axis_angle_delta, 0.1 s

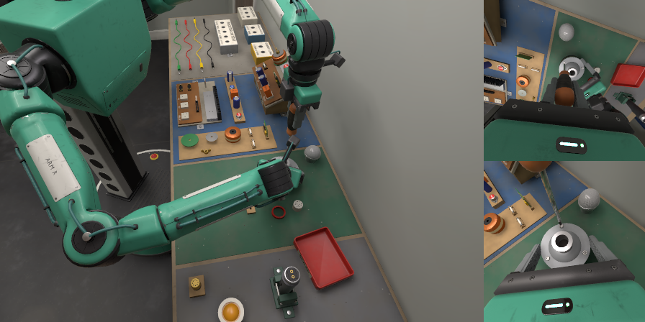R 674 -86 852, 2 70 -71, 100 -3 0, 98. L 675 -42 1016, 0 1 -100, 56 -83 -1, 29. Base. Camera 709 -579 1497, -19 59 -78, 95 32 0

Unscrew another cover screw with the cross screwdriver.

right position: 0.0 0.0 0.0; rotation: 0.10 0.62 -0.78 0.1; gripper: 8.8
left position: 0.1 0.0 0.0; rotation: 0.00 0.02 -1.00 29.5; gripper: 0.0
base: 0.0 0.0 0.0
